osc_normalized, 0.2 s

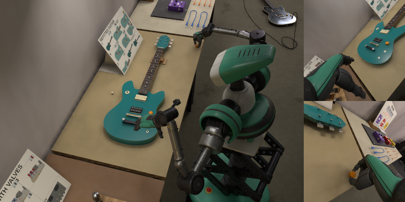R 587 -565 20, -1 -2 -100, 89 -46 0, 9, tips 15 30 124, 15 63 125, 7 44 66, -9 40 58, -21 40 53. L 337 415 258, 0 0 -100, -100 0 0, 96, tips 15 12 123, 21 -106 124, 4 -106 125, -13 -107 122, -28 -104 102. Base. Camera -168 1114 1400, 39 -55 -74, -83 -55 -3

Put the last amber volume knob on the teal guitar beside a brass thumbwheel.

[0.000, -0.001, 0.184, 0.000, 0.000, 0.000, 1.00, 0.000, 0.000, 0.000, 0.000, 0.000, 0.000, 0.000, 0.000, -0.012, 0.000, 0.000, 0.000, -0.003, 0.005, -0.007, 0.000, 0.000, 0.000, 0.000, 0.000, 0.000, -1.00, 0.000, 0.000, 0.000, 0.000, 0.000, 0.000, 0.000, 0.000, 0.000, 0.000, 0.000, 0.000, 0.000, 0.000, 0.000, 0.000, 0.000, 0.000]
